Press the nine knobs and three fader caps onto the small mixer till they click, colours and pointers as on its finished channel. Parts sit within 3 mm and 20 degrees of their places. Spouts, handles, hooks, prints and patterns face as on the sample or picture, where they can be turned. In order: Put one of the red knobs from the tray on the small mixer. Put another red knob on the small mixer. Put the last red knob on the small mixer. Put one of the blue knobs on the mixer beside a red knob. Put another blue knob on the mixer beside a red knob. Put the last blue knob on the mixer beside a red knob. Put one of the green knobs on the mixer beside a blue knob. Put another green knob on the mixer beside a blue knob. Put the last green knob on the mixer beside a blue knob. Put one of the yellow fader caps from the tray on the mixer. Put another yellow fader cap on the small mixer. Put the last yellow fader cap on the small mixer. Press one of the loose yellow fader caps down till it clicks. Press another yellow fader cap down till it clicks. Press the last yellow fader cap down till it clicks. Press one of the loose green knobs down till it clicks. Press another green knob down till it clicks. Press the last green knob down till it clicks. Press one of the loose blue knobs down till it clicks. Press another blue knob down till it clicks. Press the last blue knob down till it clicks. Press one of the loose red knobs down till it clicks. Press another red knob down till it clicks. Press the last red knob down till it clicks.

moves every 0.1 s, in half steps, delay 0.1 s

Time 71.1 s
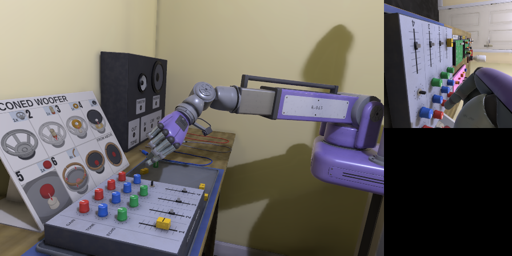C512 R483553406430571491513500401013t515525622i515571623m506534583r491531578l482532569e536516448

R494514616502482499500m500501503
R494518616501482498500m500501502
R495522618501482498500
R496528615501482498500m500501501
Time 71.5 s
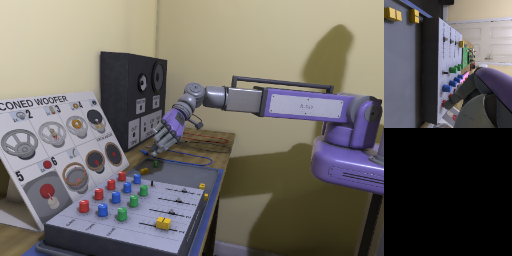C512 R482556429432571482526501403013t515525622i515571623m506536586r491531578l482532570e531519469

R495538611504482499500
R494546601504484499500
R496550576501488498500
R499546548501494498500
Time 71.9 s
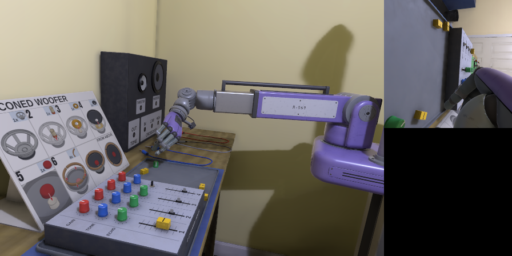C512 R481564450434571475537502407014t515525622i515571623m506536587r491531578l482532570e525526487

R500534523
R502516508502500499500
R502504501
hold
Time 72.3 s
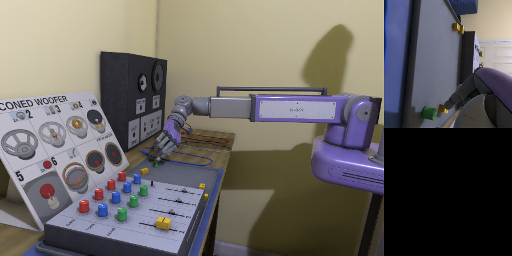C512 R481570454436572474539502408014t515525622i515571623m506536587r491531578l482532570e525529489

hold
R502510499t500504500i500496500
R502522499t500508500i501493500
R502526501t500510500i501490499
R501520502t500505500i501495500
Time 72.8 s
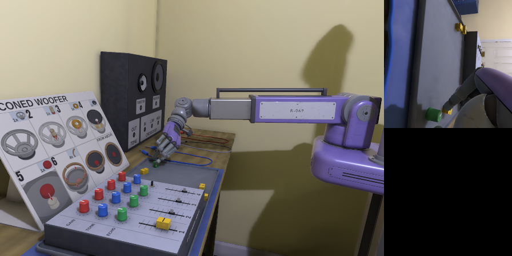C512 R481574454436572474539502408006t515530622i515566623m506536587r491531578l482532570e525532489

Rt500505499i501496499
Rt501504498i501496499m500500499r500500499
Rt502511495i502488497m500499496r500499496l501500498
Rt503518493i503481495m500498496l502499496
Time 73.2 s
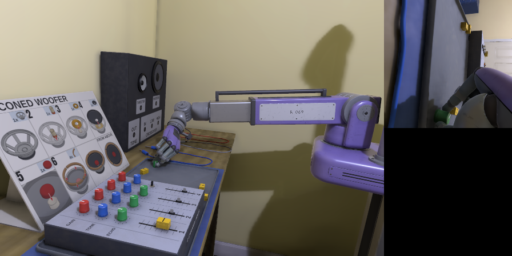C512 R480576454436572474539502408001t515534622i516562622m506536586r491531578l482532570e524534489

Rt502518493i502481494m500498496r500499496
Ri502481494m500498496r500499496l502499496
R502494501t502518493i503481494m500498496r500499496l501499496
R502486499m500499496r500499496l501499496
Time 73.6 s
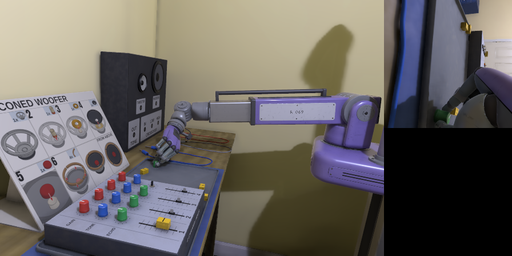C512 R480576454436572474539502408000t515534621i516561622m506534581r491530574l483531564e524534489

R504464491500508500500m500499496r500499496l501499496
R504444478500520500500m500499496r500499496l501500497
R508440461498536501500m500499496r500499496
R508448446498548501500m500499496r500499496l500501499
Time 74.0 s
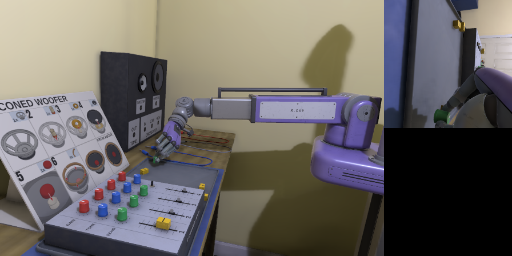C512 R481568451434572480531502405000t515534621i516561622m507532576r492529570l484530560e529526483

R510460437498556501500
R509468433500558500500t503519493m500500497r500500496l500501499
R509476433501558502500
R507480434499558502500
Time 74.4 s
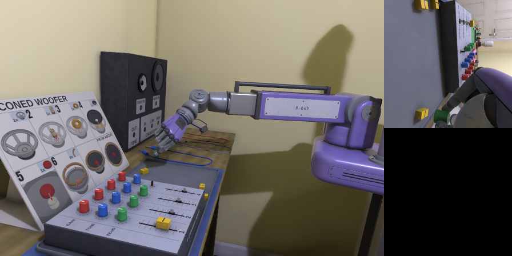C512 R482561440432573506493502400000t515534622i516561622m507532572r492528567l483531558e542521464

R507484436499556502500m500501498r500500497
R507486436499556502500
R505488434499556502500
R505488434499556502500
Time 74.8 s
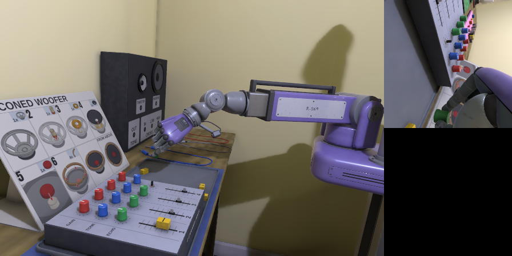C512 R483558428439573531455501411000t515535622i516561622m507533570r492528565l483531557e548519443

R503490435501558502500
R503492435501558502500
R501494435501558504500
R502496437499558502500
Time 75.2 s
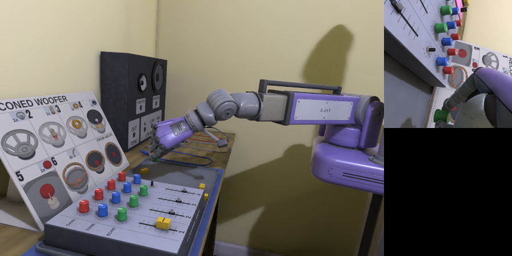C512 R484557415455572553424500435000t515535622i516561622m507533570r492528565l483531557e548518418

R500496440499558502500
R500498440501558502500
R502500439501558502500
R502502439501558502500
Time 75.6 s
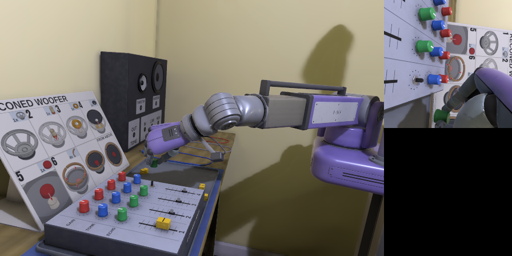C512 R485557403478572566405499470000t515535622i516561622m507533570r492528565l483531557e541519393

R502506446500550500500
R501508456500540500500
R500508477500524500500
R500508492
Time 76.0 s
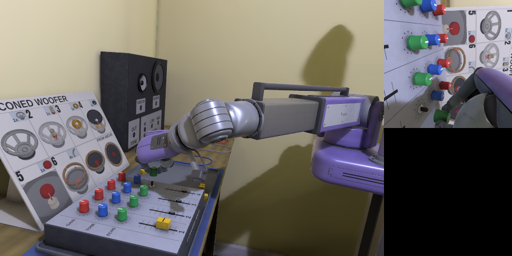C512 R486558393500572570400498502000t515535622i516561622m507533570r492528565l483531557e533520376

R502506501499502498500
R502502501
Rt504518493r500501498
hold
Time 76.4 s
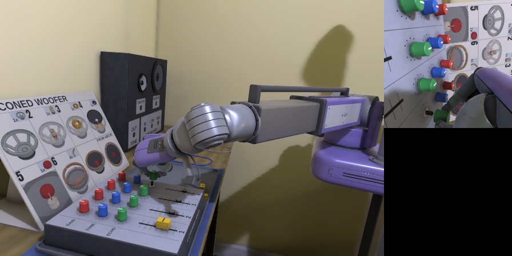C512 R486559392502572569400499504000t515535622i516561622m507533570r492528565l483531557e533521376

hold
R501500502499486498500
R501502502499476498500
R501504502499480498500
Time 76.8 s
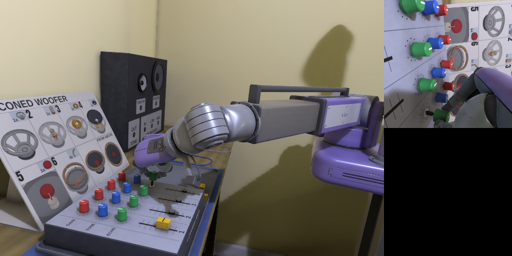C512 R486560392499572569400499498000t517534622i516561622m507533570r492529565l483531557e535521378

R501506502
R501508502
R501510502
R501506502
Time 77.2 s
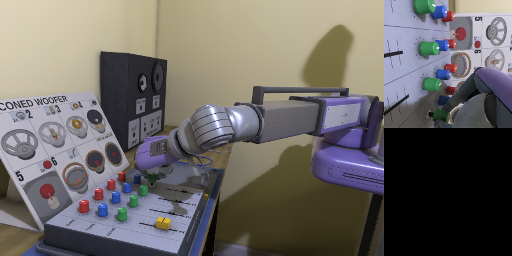C512 R486561393495572569400500493000t517534622i516561622m507533570r492529565l483531557e535522379

hold
hold
R501502502t501514495i502486496l501500500
R501508502t500505499i500495499r500500499l501500500
